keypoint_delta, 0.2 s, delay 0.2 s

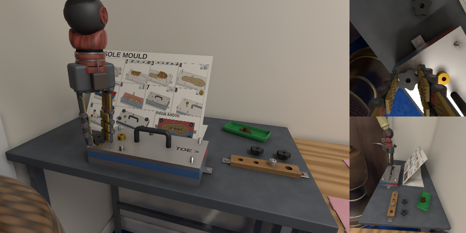R -187 241 491, 0 100 0, 75 0 67, 33. Camera 320, 1 35 94, 100 -3 0

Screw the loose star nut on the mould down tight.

R501500499492499495510499509
